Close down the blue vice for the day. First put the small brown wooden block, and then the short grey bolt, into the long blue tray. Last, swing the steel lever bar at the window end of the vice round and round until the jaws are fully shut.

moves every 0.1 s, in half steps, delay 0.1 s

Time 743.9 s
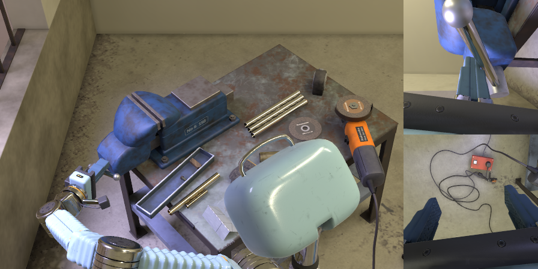C545 R619785493500600500434500575094e602756421 L417835555540514590488599491000e440792448

L516606483
L493606511
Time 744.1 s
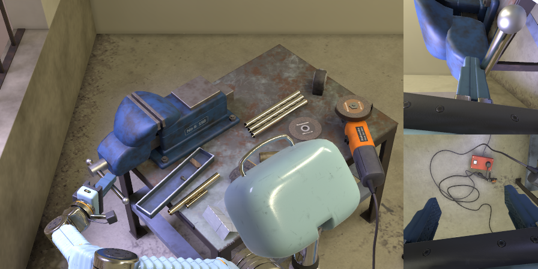C545 R619785493500600500434500575094e602756421 L420845552541513590488599491000e439796444

L473600533
L454580556
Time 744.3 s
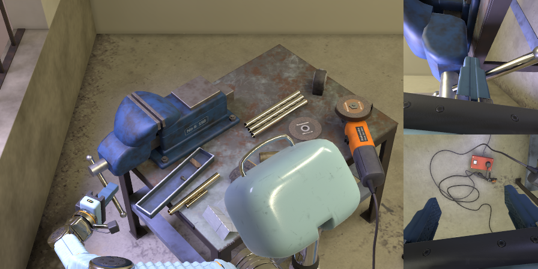C545 R619785493500600500434500575094e602756421 L417858555542513590488599491000e434809447

L440556571e474570588
L432524581e484554601
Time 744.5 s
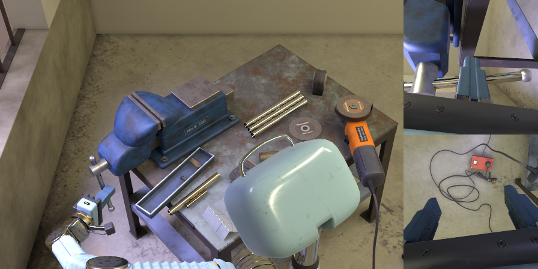C545 R619785493500600500434500575094e602756421 L413864560542513590488599491000e432814451

L430494585
L436460579
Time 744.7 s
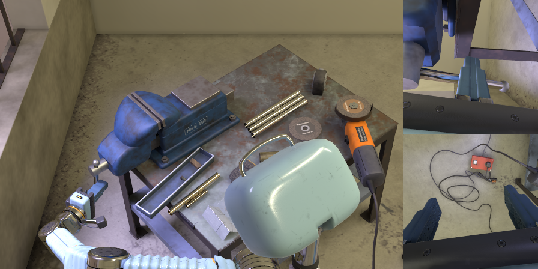C545 R619785493500600500434500575094e602756421 L406866568543513590488599491000e430820461

L444428569
L459402553
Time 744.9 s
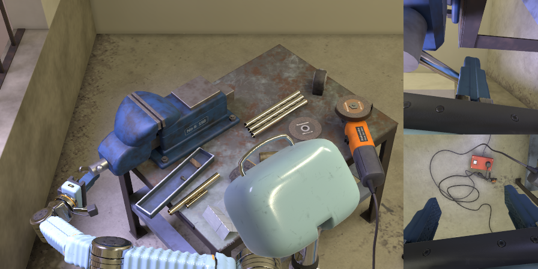C545 R618785493500600500434500575094e602755421 L399860578542514590488599490000e430824476

L475386532
L496380505
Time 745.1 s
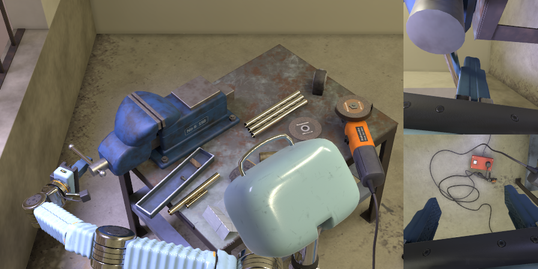C545 R618785493500600500434500575094e603755421 L396852581542514590488599490000e431823478

L517378482e513412467
L540394457e518396437
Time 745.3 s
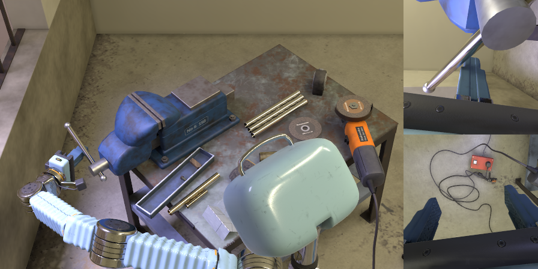C545 R618785493500600500434500575094e603755421 L396841580541514590488599490000e432817479

L558418437
L569450421
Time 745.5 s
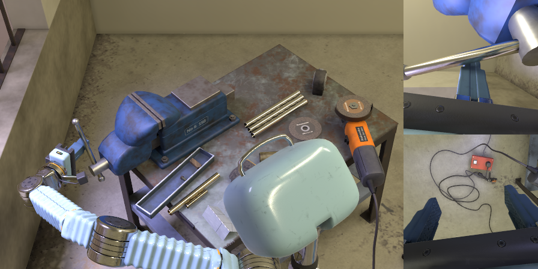C545 R619785493500600500434500575094e603756421 L400831576541514590488599490000e433807473

L574480413
L569518416
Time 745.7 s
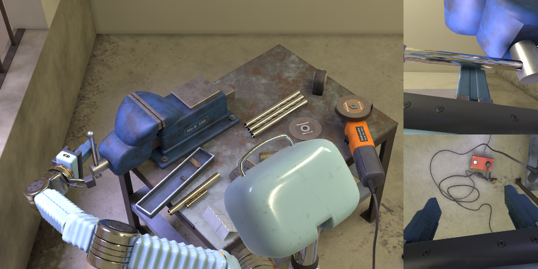C545 R619785493500600500434500575094e603756421 L408827567540514590488599490000e437797463

L564546424e519482430
L553576440e502510450
